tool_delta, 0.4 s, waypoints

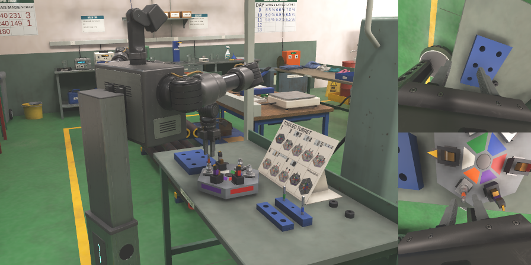R 33 583 1714, 0 100 0, 65 0 -76, 34. L -171 520 2037, 0 100 0, 91 0 41, 58. Base. Camera 751, -1 27 96, 100 2 0

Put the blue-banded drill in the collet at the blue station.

R504578470500500504500 L500500500 B500500500
